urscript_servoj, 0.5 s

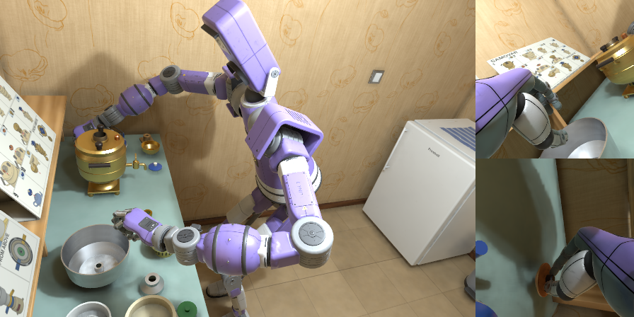R joints 103 51 -112 62 29 -19 28, 663 -454 53, 30 -56 -77, 88 47 0, 3, tips 15 34 124, 16 59 125, 6 44 66, -10 41 58. L joints 46 78 -39 110 163 -16 -95, 509 233 201, 46 -45 -77, -54 54 -64, 34, tips 15 -23 124, 24 -71 125, 6 -71 125, -10 -40 66. Torso joints 419. Base. Camera 527 893 909, -35 -75 -56, -93 32 16
servoj([1.7965, 0.8979, -1.9571, 1.0881, 0.5098, -0.3232, 0.4941]) # right
rq_move(248) # right
set_thumb([0.015, 0.034, 0.124]) # right
set_index([0.016, 0.059, 0.125]) # right
set_middle([0.006, 0.044, 0.066]) # right
set_ring([-0.010, 0.041, 0.058]) # right
servoj([0.8076, 1.3604, -0.6801, 1.9188, 2.8424, -0.2850, -1.6520]) # left
rq_move(166) # left
set_thumb([0.015, -0.023, 0.124]) # left
set_index([0.024, -0.071, 0.125]) # left
set_middle([0.006, -0.071, 0.125]) # left
set_ring([-0.010, -0.040, 0.066]) # left
set_torso([0.419])
set_base([0.000, 0.000, 0.0000])

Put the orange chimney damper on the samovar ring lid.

servoj([2.1931, 1.0519, -2.1617, 1.4931, 0.7624, -0.4336, 0.2327]) # right
rq_move(255) # right
set_thumb([0.016, 0.044, 0.121]) # right
set_index([0.017, 0.049, 0.121]) # right
set_middle([0.007, 0.045, 0.063]) # right
set_ring([-0.010, 0.042, 0.056]) # right
set_middle([0.007, -0.072, 0.125]) # left
